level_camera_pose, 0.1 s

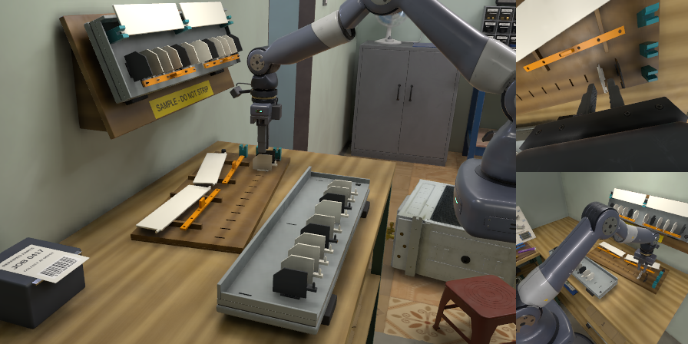R 21 384 1254, 1 100 -1, 22 0 98, 23. Base. Camera 467, 1 34 94, 100 -2 0
R505596563501600499522500598023 B500500500

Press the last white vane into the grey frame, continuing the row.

R505596563501600500522500598023
